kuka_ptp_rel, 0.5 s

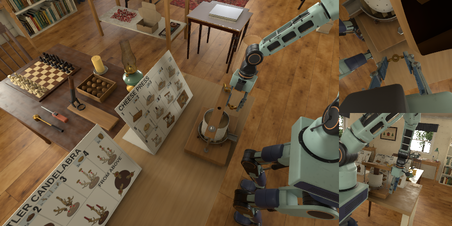R joints -99 -41 -123 127 -44 39 -72, 357 -169 75, 4 13 -99, 98 -20 1, 50. Torso joints 346. Base. Camera 392 502 833, 26 -53 -80, -92 -39 -3

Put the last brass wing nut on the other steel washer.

PTP_REL {A1 14.55, A2 9.92, A3 18.88, A4 -4.10, A5 15.57, A6 14.32, A7 -9.80}
GRIP(40.5)
